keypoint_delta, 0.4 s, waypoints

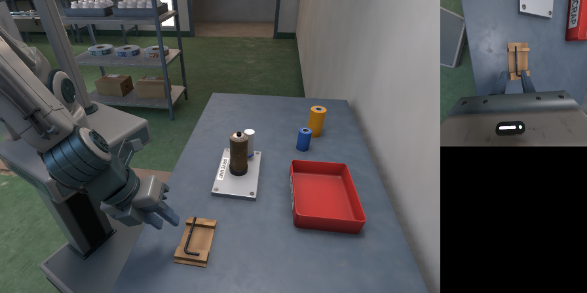R -124 435 341, 41 90 16, 91 -39 -13, 31. Camera 523, -2 59 81, 100 3 0

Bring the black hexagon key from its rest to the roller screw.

R500537483534477537517474536
